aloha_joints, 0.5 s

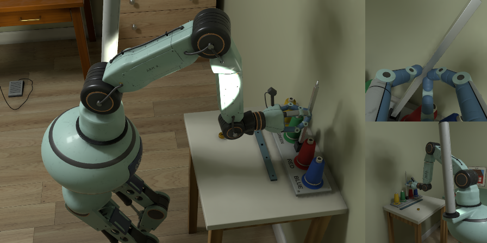R joints -8 41 123 -14 -83 90, 587 149 187, 93 37 0, 37 -93 2, 6, tips 0 -15 145, 5 7 142, -6 7 143. Torso joints 251. Base. Camera 405 -953 1198, -14 69 -71, 98 20 0
[-0.136, 0.713, 2.154, -0.250, -1.448, 1.563, 0.04, 0.000, -0.015, 0.145, 0.005, 0.007, 0.142, -0.006, 0.007, 0.143, 0.251, 0.000, 0.000, 0.000]

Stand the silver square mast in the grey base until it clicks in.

[-0.128, 0.780, 2.129, -0.263, -1.496, 1.548, 0.03, 0.000, 0.005, 0.134, -0.011, -0.006, 0.128, 0.011, -0.006, 0.128, 0.251, 0.000, 0.000, 0.000]
